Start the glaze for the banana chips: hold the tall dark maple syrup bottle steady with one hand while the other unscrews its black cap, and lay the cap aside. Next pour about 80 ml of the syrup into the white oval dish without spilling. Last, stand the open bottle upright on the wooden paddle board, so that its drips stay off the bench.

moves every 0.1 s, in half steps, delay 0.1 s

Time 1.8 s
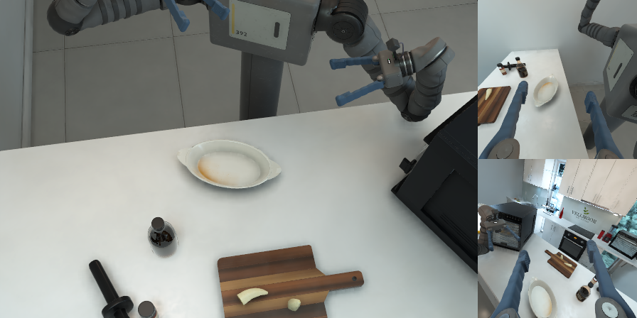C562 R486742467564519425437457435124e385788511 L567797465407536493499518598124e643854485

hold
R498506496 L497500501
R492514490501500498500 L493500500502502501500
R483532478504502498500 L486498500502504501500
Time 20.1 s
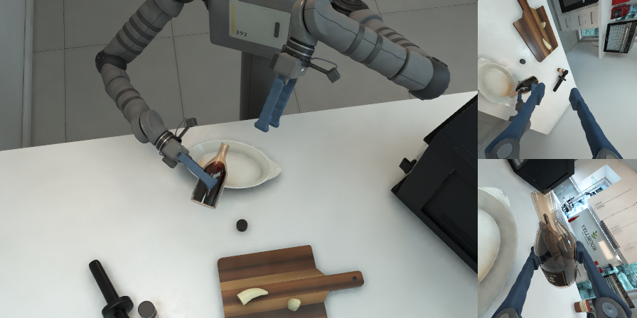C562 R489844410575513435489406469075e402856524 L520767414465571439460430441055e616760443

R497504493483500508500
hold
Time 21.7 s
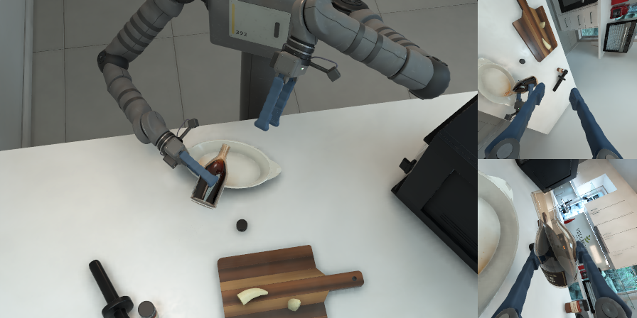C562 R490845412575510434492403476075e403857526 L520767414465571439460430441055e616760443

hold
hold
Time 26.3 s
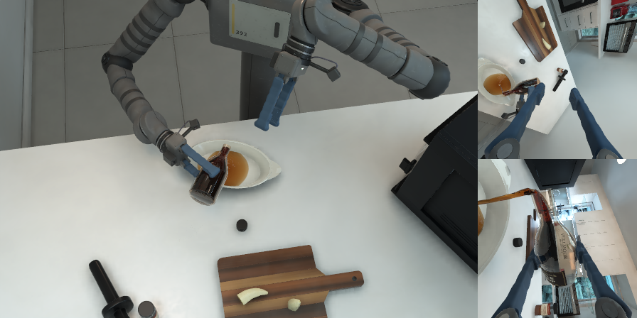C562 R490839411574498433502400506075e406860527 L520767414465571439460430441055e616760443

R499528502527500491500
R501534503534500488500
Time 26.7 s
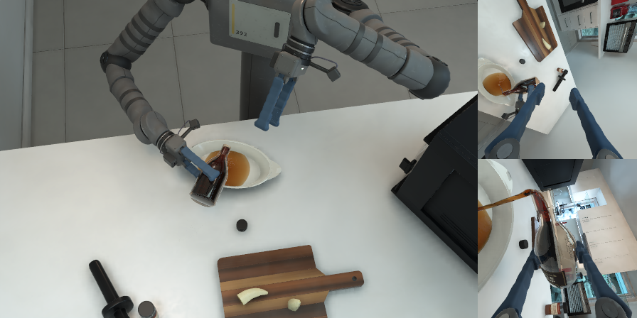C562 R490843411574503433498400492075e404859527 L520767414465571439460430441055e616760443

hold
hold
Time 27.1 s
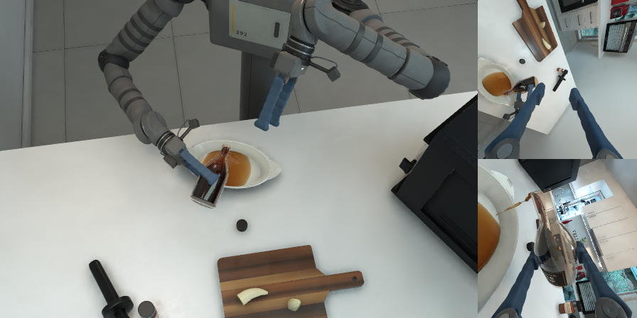C562 R490845411575507434494402483075e403858527 L520767414465571439460430441055e616760443

hold
hold
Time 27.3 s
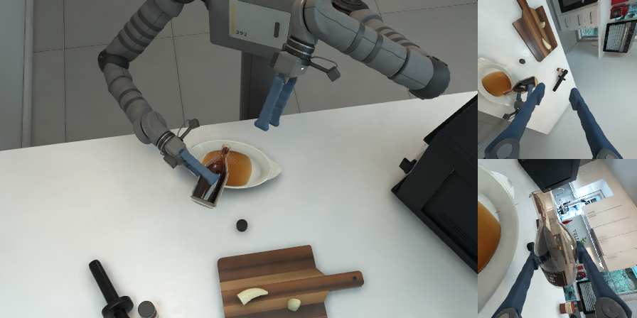C562 R490845411575507434494402483075e403858527 L520767414465571439460430441055e616760443

hold
hold
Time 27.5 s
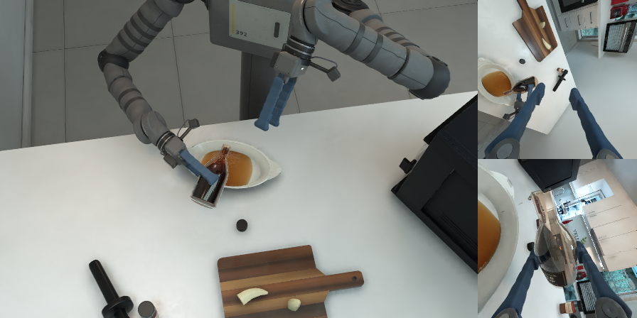C562 R490845411575507434494402483075e403858527 L520767414465571439460430441055e616760443

hold
hold
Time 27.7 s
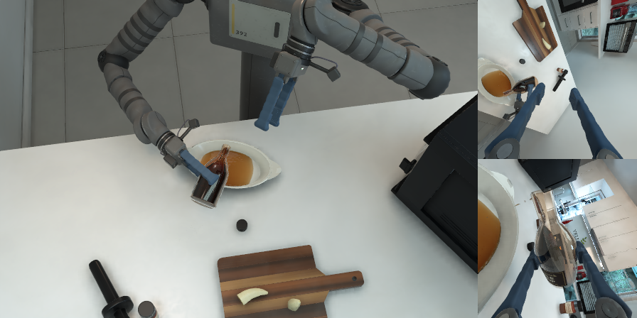C562 R490845411575507434494402483075e403858527 L520767414465571439460430441055e616760443

hold
hold
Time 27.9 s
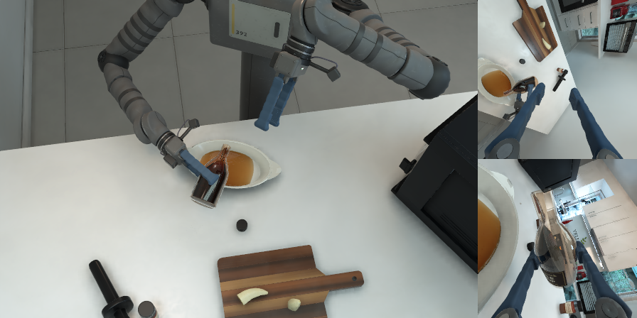C562 R490845411575507434494402483075e403858527 L520767414465571439460430441055e616760443

hold
hold
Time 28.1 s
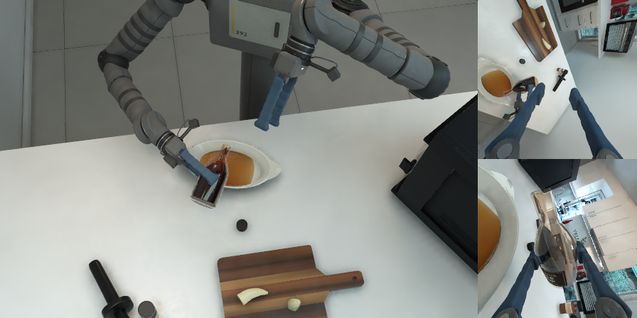C562 R490845411575507434494402483075e403858527 L520767414465571439460430441055e616760443

hold
hold
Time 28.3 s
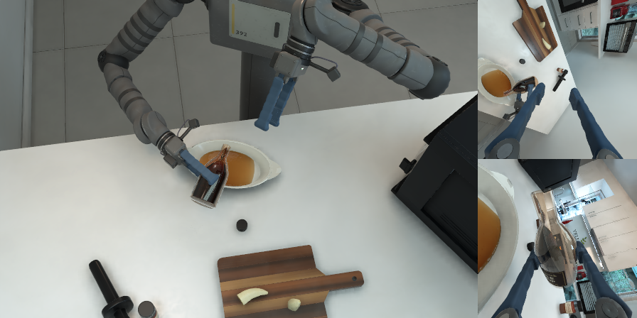C562 R490845411575507434494402483075e403858527 L520767414465571439460430441055e616760443

hold
R501498503503500499500
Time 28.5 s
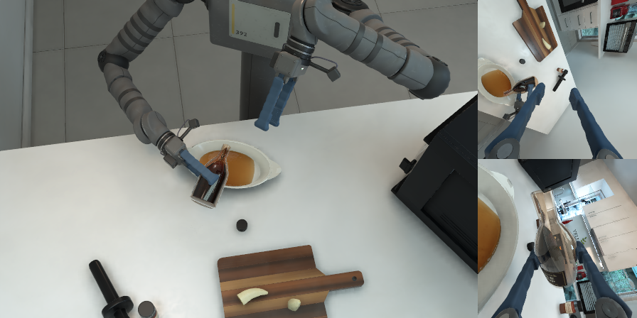C562 R490845411575507434494402483075e403858527 L520767414465571439460430441055e616760443

R501498503508500498500
R501496506516500494500
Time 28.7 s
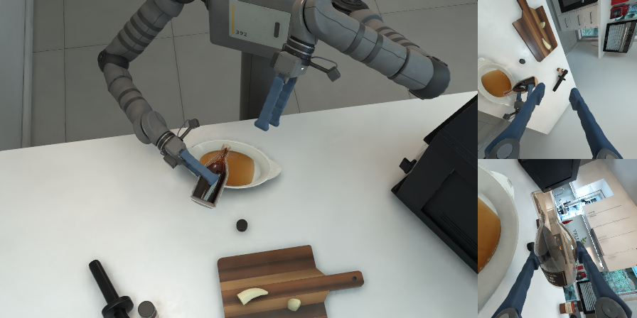C562 R490845411575507434494402482075e403857527 L520767414465571439460430441055e616760443

R502494508525500490500e493490493
R504492512535500486500
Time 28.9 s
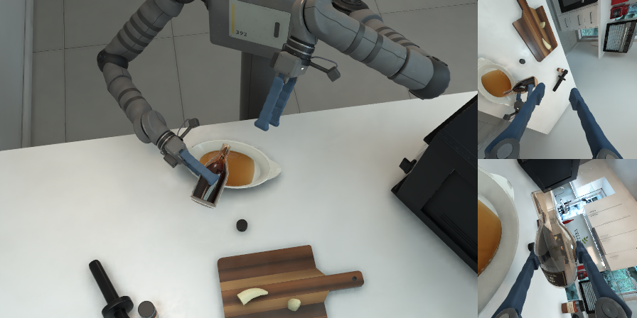C562 R490845412575509434493403478075e402857526 L520767414465571439460430441055e616760443

R504488512541500484500
R507486511545500481500
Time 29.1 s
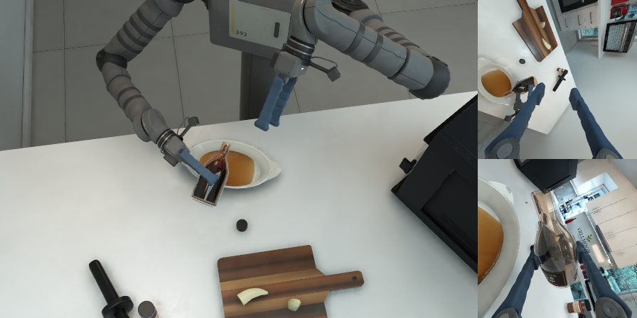C562 R490844413575513435489406468075e401855526 L520767414465571439460430441055e616760443

R510482506545502481500
R520482494545504481500
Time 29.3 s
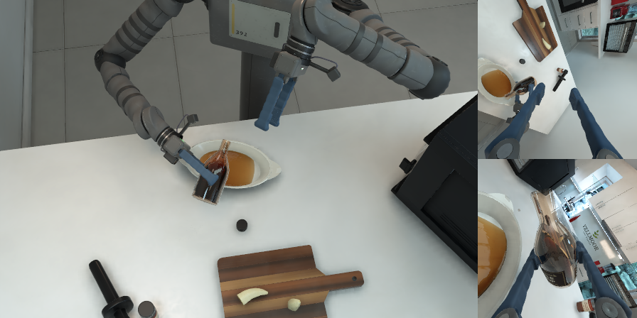C562 R491843414576517437484411457075e401854524 L520767414465571439460430441055e616760443

R535480475543506480500
R550480451543510477500
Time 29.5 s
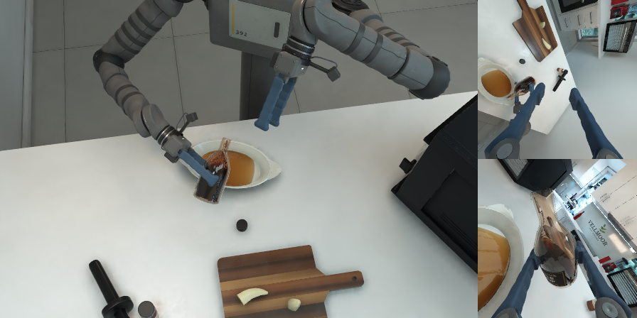C562 R492842413576521439480418446075e401852520 L520767414465571439460430441055e616760443

R566478430542512475500
R572478416541516476500
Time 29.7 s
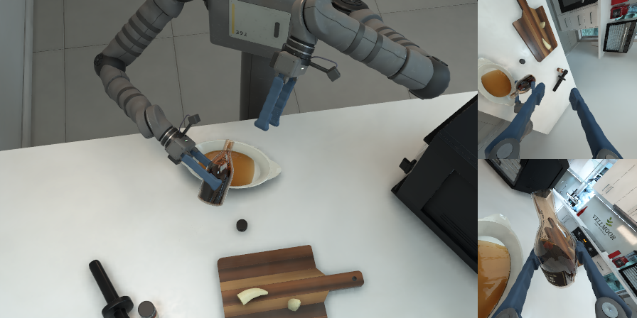C562 R496841409576524440474427437075e405852513 L520767414465571439460430441055e616760443

R580478408539518475500
R582480405539518475500
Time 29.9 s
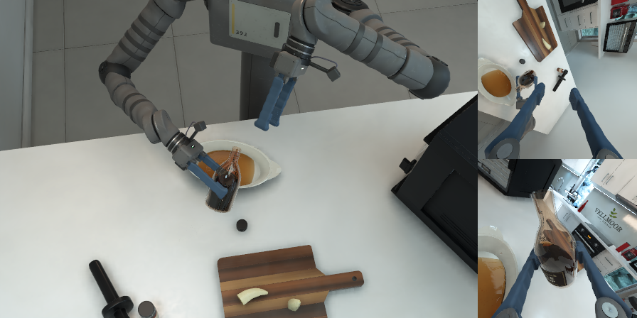C562 R502839403575526440467436430075e412852505 L520767414465571439460430441055e616760443

R586480403539518475500
R588486399539518475500
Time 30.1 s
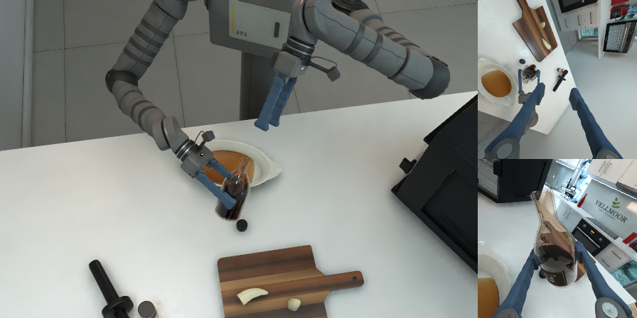C562 R509838395574528439459447426075e419851497 L520767414465571439460430441055e616760443

R591490397538518477500e614478406
R593498395537518479500
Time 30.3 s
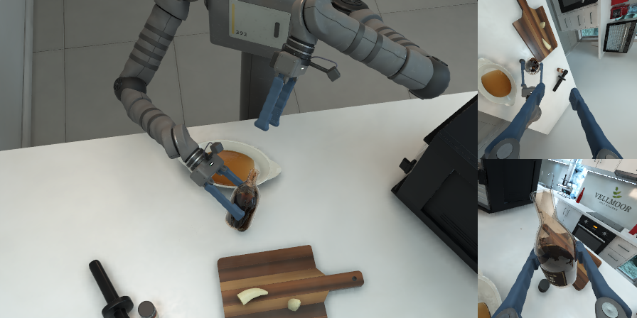C562 R516837387574530439453458422075e427849490 L520767414465571439460430441055e616760443

R595502392534518479500
R595508392534516479500
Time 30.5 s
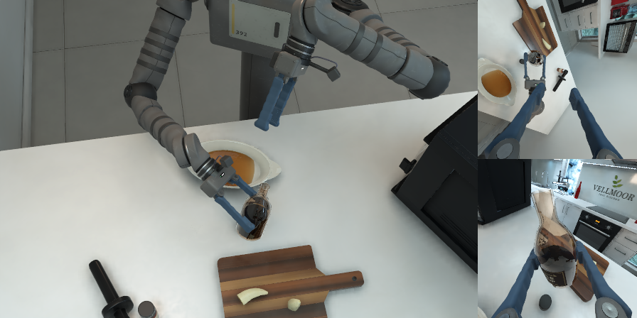C562 R523837379573532439447469421075e437846483 L520767414465571439460430441055e616760443

R594512394533516478500
R586524403531514482500
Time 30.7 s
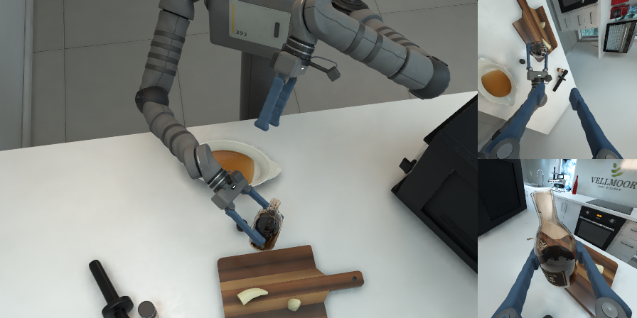C562 R531838371572534440443480420075e447842477 L520767414465571439460430441055e616760443

R575536415527514484500
R559550433519510488500
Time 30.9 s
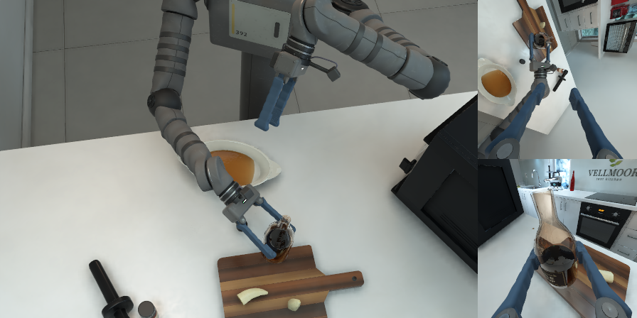C562 R538839363572535440439490421075e457838473 L520767414465571439460430441055e616760443

R544556452513508491500
R528552471508506495500
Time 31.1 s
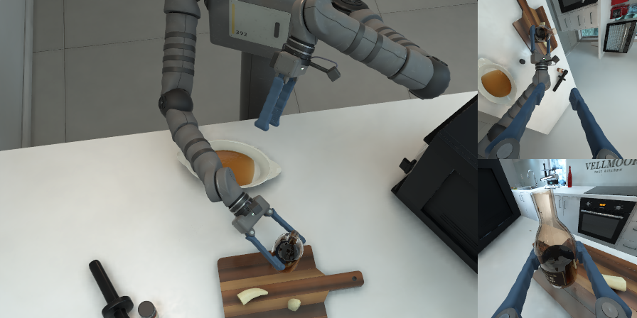C562 R542843358571536440437497423075e464835471 L520767414465571439460430441055e616760443

R516540482
hold
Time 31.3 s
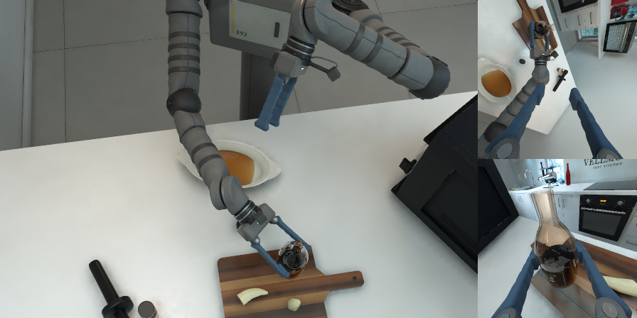C562 R545848356571537440436499423075e467835471 L520767414465571439460430441055e616760443

hold
hold
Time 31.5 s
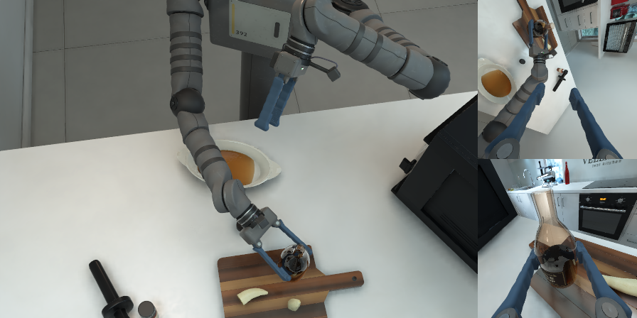C562 R545850355571537440435500424075e468835471 L520767414465571439460430441055e616760443

hold
hold
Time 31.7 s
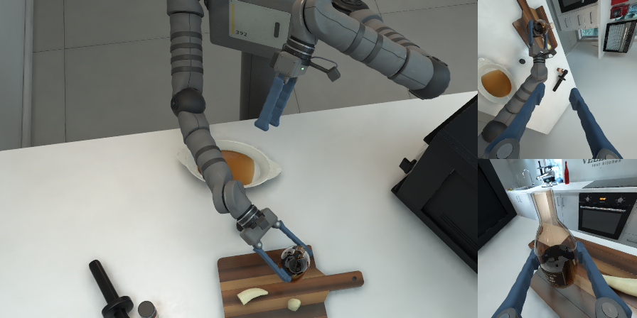C562 R545850355571537440435500424075e468835471 L520767414465571439460430441055e616760443

hold
hold
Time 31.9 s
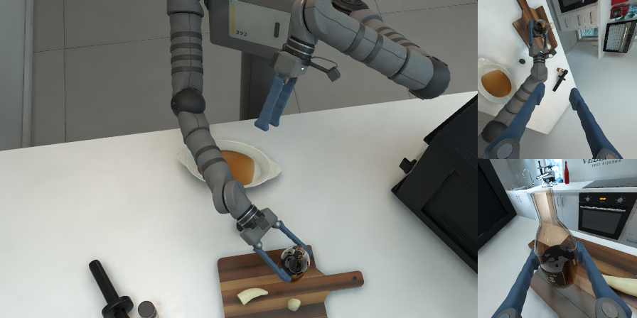C562 R545850355571537440435500424075e468835471 L520767414465571439460430441055e616760443

hold
hold
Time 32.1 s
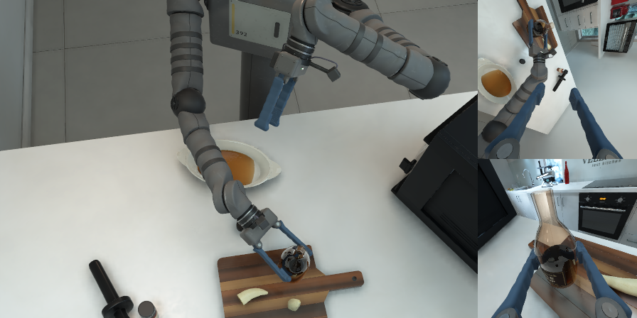C562 R545850355571537440435500424075e468835471 L520767414465571439460430441055e616760443

R500498500503500499500
hold
